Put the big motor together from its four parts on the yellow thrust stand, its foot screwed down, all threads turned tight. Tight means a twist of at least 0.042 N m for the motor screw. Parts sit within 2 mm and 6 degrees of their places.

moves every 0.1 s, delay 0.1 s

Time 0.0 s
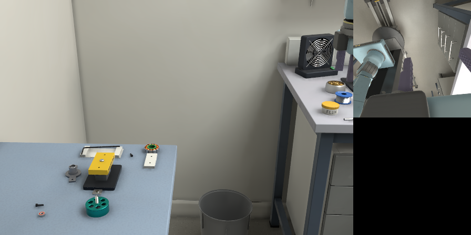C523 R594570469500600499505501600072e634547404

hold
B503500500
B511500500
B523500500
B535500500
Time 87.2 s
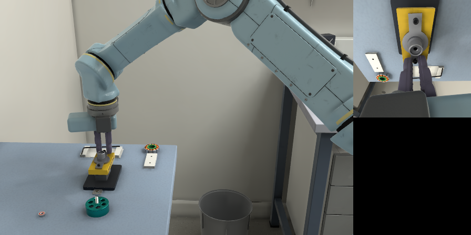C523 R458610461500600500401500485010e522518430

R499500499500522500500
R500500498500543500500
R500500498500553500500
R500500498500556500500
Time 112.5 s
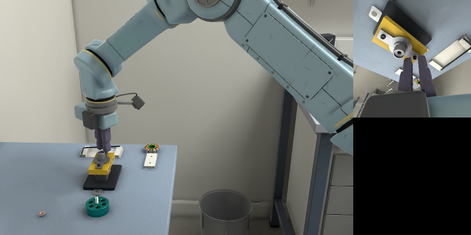C523 R458608460500600500418500557010e518515423

R501505502500443500500
R501506502500453500500
R500504502500475500500
hold
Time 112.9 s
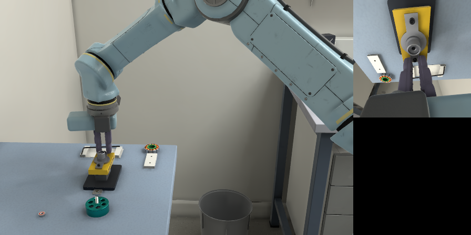C523 R458610461500600500401500487010e521518429

R500500499
hold
R500500500500500500500
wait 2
R499500499500500500490
R498500499500504500500
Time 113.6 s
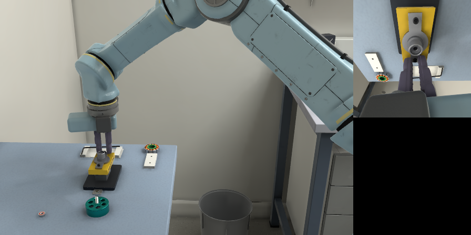C523 R458610461500600500401500484010e522518430

R499500499500523500500
R500500499499543500500
R500500499499553500500
R499500499500555500500
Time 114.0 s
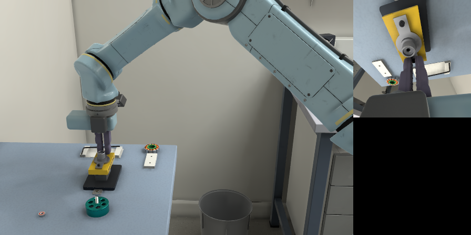C523 R458610460500600500402500518005e520518428

R499500499500557500500e487497481
R499500499500557500500
R499500499500557499500
R499500499500558499500
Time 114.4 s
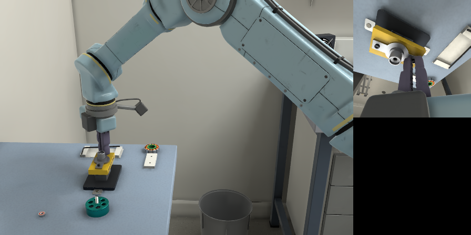C523 R457610460500600499449500586005e515516421

R498500499500560499500
R498500500500559500500
R498500500500559500500
R498500500500559500500
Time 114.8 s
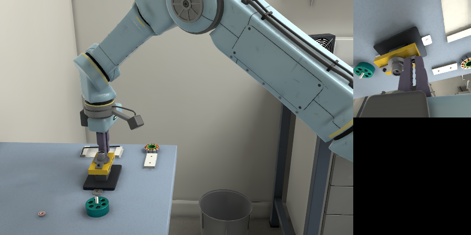C523 R457610460500600500534500594005e509517414

R498500501499560500500
R498500501499560500500
R499500501499559500500
R499500501500559500500
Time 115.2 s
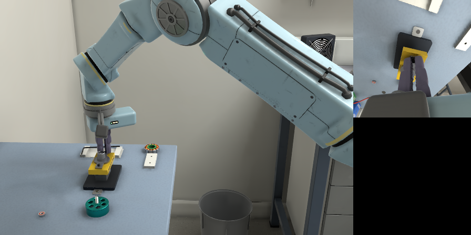C523 R456610461500600500595500531005e504519407

R499500501500559500500
R499500501499560500500
R500500501499559500500
R500500501500559500500
